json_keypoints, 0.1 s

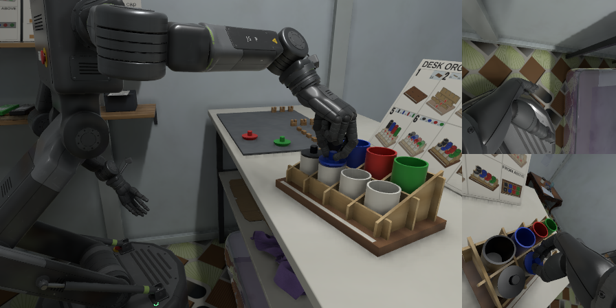R 313 -648 872, 1 -3 -100, 30 -95 3, 8, tips 15 35 124, 23 58 125, 6 58 125, -10 43 56, -22 42 51. L 218 192 410, 46 -74 -48, -18 -61 77, 96, tips 15 12 123, 21 -106 124, 4 -106 125, -13 -107 122, -28 -104 102. Base. Camera -211 -1010 1091, 56 75 -34, 80 -60 -1
{"right": {"points": [311.7, -644.9, 992.0, 309.2, -634.9, 871.7, 317.6, -661.5, 872.5], "thumb": [15.0, 34.8, 123.6], "index": [23.3, 57.7, 125.1], "middle": [6.2, 57.7, 124.8], "ring": [-9.8, 42.9, 55.6], "little": [-22.0, 41.5, 51.3]}, "left": {"points": [163.1, 281.6, 468.0, 207.7, 156.7, 454.6, 228.9, 227.7, 365.4], "thumb": [15.1, 12.0, 123.1], "index": [21.1, -105.7, 124.2], "middle": [4.0, -106.2, 125.3], "ring": [-12.5, -106.9, 121.5], "little": [-28.1, -104.4, 102.2]}, "base": [0.0, 0.0, 0.000]}

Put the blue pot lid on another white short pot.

{"right": {"points": [312.7, -644.8, 986.2, 311.5, -638.7, 865.9, 317.5, -657.8, 866.6], "thumb": [15.9, 45.5, 120.0], "index": [22.7, 52.6, 123.2], "middle": [5.8, 52.8, 122.2], "ring": [-9.9, 43.1, 55.3], "little": [-21.4, 41.1, 51.8]}, "left": {"points": [163.2, 281.5, 468.0, 207.7, 156.6, 454.6, 228.9, 227.7, 365.4], "thumb": [15.0, 11.9, 123.1], "index": [21.1, -105.6, 124.3]}, "base": [0.1, -0.2, 0.000]}
